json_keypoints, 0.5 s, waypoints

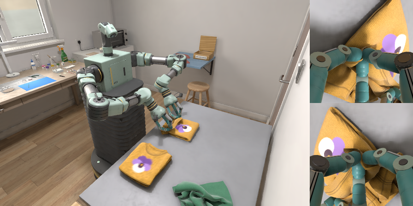R 562 -91 826, 62 14 -77, -78 0 -63, 1, tips 0 -9 144, 9 5 143, -7 -1 141. L 549 41 823, 63 -13 -77, 78 9 62, 2, tips 0 9 143, 8 -3 143, -8 -3 142. Base. Camera 986 -830 1483, -50 71 -50, 82 57 -2
{"right": {"points": [486.9, -108.3, 918.6, 570.0, -91.4, 833.0, 553.8, -91.3, 819.9], "thumb": [0.0, -8.7, 143.7], "index": [8.7, 5.0, 143.0], "middle": [-6.5, -0.8, 141.2]}, "left": {"points": [473.5, 57.1, 915.0, 557.1, 42.3, 829.5, 540.4, 40.3, 816.2], "thumb": [0.0, 9.3, 143.5], "index": [8.0, -2.7, 142.6], "middle": [-8.0, -3.1, 142.5]}, "base": [0.0, 0.0, 0.000]}

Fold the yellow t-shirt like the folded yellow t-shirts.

{"right": {"points": [482.6, -110.9, 919.4, 567.0, -93.9, 834.9, 548.3, -93.8, 819.6], "thumb": [0.0, -18.7, 144.7], "index": [13.7, 8.0, 144.0], "middle": [-14.6, 7.1, 144.3]}, "left": {"points": [473.0, 59.3, 916.9, 558.0, 45.3, 832.1, 535.7, 42.6, 814.9], "thumb": [0.0, 21.3, 144.6], "index": [16.0, -8.8, 143.6], "middle": [-16.0, -9.1, 143.5]}, "base": [0.2, 0.0, 0.000]}
